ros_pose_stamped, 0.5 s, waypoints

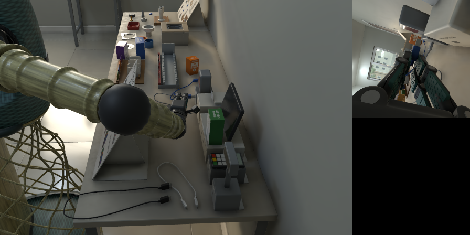R 706 -69 113, 36 93 -7, 0 -8 -100, 12. Base. Camera 393 -1217 853, 20 79 -58, 97 -24 1
pose: {position: {x: 0.7058, y: -0.0694, z: 0.1127}, orientation: {x: -0.722, y: 0.125, z: -0.132, w: 0.667}}
gripper: {position: 0.0121}
base: {forward: 0.0000, left: 0.0000, turn_left: 0.000}

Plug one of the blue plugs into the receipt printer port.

pose: {position: {x: 0.7071, y: -0.0705, z: 0.0550}, orientation: {x: -0.722, y: 0.125, z: -0.132, w: 0.668}}
gripper: {position: 0.0074}
